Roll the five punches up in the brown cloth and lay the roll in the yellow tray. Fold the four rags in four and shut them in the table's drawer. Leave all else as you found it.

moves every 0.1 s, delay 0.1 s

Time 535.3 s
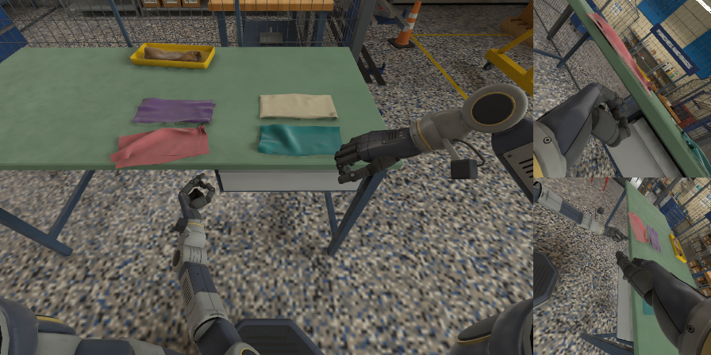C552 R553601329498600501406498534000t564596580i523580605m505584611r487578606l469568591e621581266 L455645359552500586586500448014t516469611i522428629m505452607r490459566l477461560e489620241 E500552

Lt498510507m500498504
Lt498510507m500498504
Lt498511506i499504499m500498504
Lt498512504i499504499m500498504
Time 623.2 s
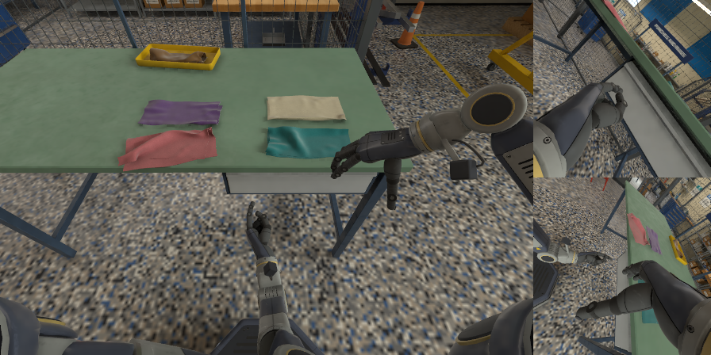C552 R552601329498600501406498534096t571488610i521606624m504606625r488607622l468585611e621581266 L503659339546500589589500454000t533422595i528390621m506460564r490462559l478463554e510600240 E500552

Rt508502495
Rt507502495
Rt507501496 Le503495509
Rt504501498 Le507490518
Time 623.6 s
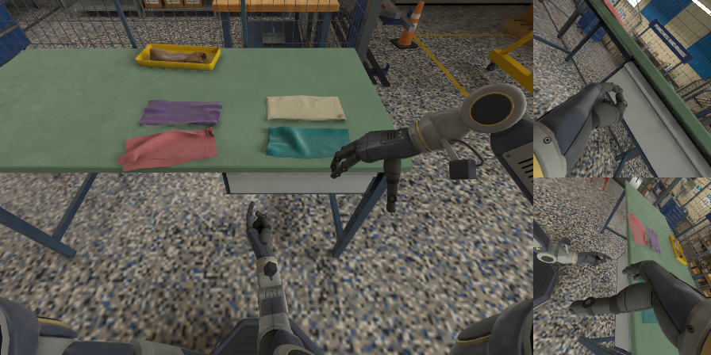C552 R552601329498600501406498534096t581490604i521606624m504606625r488607622l468585611e621581266 L503659339546501589589500454000t533422595i528390621m506460564r490462559l478463554e510599242 E500552

Rt504501498 Le507489523
Rt509503493 Le506489525
Rt510503492 Le504489526
R499500499500501500500t510503492 L497498499500502500500e502493518
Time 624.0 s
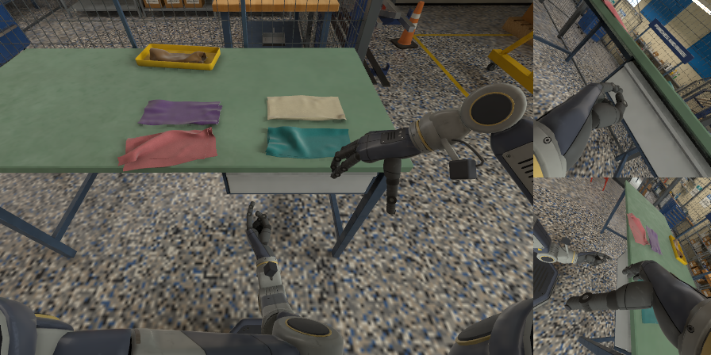C552 R552601329498600501406498534096t591493597i521606624m504606625r488607622l468585611e620581266 L503659339546501589589500454000t533422595i528390621m506460564r490462559l478463554e513594252 E500552

R498501500501503501500t508503492 L492496499500504500500e500499501
R497503500501505501500t509504491 L488494498500506500500e499505486
R497504500501506501500t508503491 L485492498500508500500e497509477
R497504501501507501500t507503493 L483491499500510500500e494513475
